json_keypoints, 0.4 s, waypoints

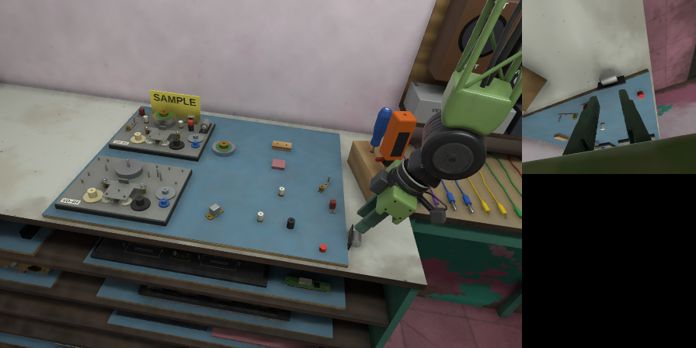R 617 -49 56, 33 16 -93, -53 84 -4, 33. Base. Camera 386 444 556, 58 -52 -62, -62 -78 8
{"arm": {"points": [578.2, -69.0, 168.0, 631.6, -71.6, 57.4, 603.4, -27.0, 55.3]}, "base": [0.0, 0.0, 0.000]}

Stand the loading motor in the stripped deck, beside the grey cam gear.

{"arm": {"points": [566.7, -85.7, 146.6, 618.9, -79.9, 35.5, 587.6, -37.3, 35.6]}, "base": [-0.1, -0.1, 0.000]}
